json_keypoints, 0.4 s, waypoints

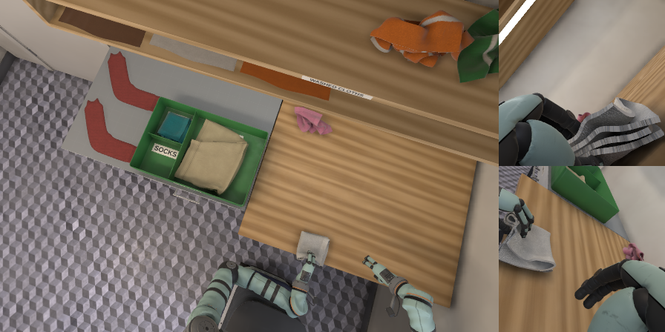R 480 -256 937, 0 1 -100, 56 83 1, 48, tips 13 9 104, 18 69 105, 3 70 105. L 437 -56 812, 67 4 -74, -74 -4 -67, 10, tips 13 -27 104, 18 -50 105, 3 -50 106. Base. Camera 452 220 2073, 19 8 -98, 38 -93 0
{"right": {"points": [480.2, -256.6, 1056.9, 461.2, -284.1, 936.7, 499.1, -227.5, 937.0], "thumb": [12.8, 8.8, 104.3], "index": [17.9, 69.5, 105.3], "middle": [3.3, 69.6, 105.2]}, "left": {"points": [356.1, -61.1, 900.6, 425.6, -56.7, 801.7, 447.5, -55.5, 821.7], "thumb": [13.4, -27.4, 104.5], "index": [17.8, -49.6, 105.0], "middle": [3.2, -49.8, 105.5]}, "base": [0.0, 0.0, 0.000]}

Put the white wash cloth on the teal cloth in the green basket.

{"right": {"points": [480.2, -256.6, 1056.8, 461.3, -284.0, 936.7, 499.0, -227.6, 937.0], "thumb": [13.0, 8.5, 104.3], "index": [17.9, 69.2, 105.7], "middle": [3.3, 69.0, 105.2]}, "left": {"points": [357.4, -60.9, 909.7, 429.6, -56.5, 813.4, 444.5, -55.6, 826.8], "thumb": [12.4, -29.1, 104.4], "index": [17.9, -48.7, 105.3], "middle": [3.2, -48.7, 105.5]}}
